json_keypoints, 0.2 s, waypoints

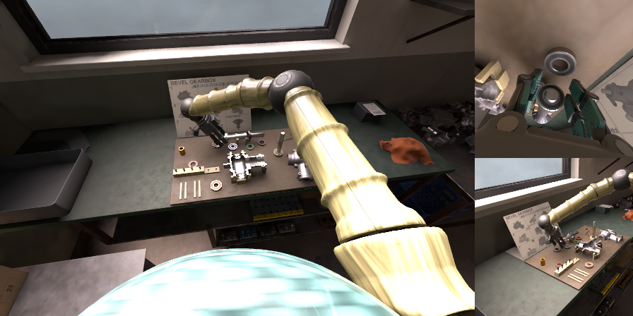R 865 54 58, 6 -54 -84, 99 11 0, 50. Base. Head -2 49. Camera 128 -3 740, 66 -2 -75, -3 -100 0
{"arm": {"points": [858.0, 119.2, 158.1, 830.1, 50.3, 57.5, 900.1, 57.8, 57.6]}, "base": [0.0, 0.0, 0.000], "head": [-0.031, 0.851]}

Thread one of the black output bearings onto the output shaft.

{"arm": {"points": [858.1, 120.8, 157.7, 835.6, 52.4, 57.2, 894.7, 58.8, 57.2]}}
